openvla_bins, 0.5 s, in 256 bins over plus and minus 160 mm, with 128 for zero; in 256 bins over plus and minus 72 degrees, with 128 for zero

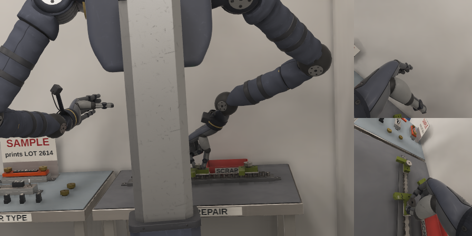R 69 147 1889, 7 98 17, -84 -3 54, 10, tips 17 29 124, 15 64 125, 7 44 63, -10 42 56, -22 41 51. L -235 -52 1882, 89 -19 42, 46 23 -86, 96, tips 15 12 123, 21 -106 124, 4 -106 125, -13 -107 122, -28 -104 102. Camera 527, -6 -98 -17

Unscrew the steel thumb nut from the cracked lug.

129 128 129 125 70 118 0 127 129 128 128 128 128 128 128 128 128 129 127 128 129 128 128 128 128 128 128 128 255 128 128 128 128 128 128 128 128 128 128 128 128 128 128 128
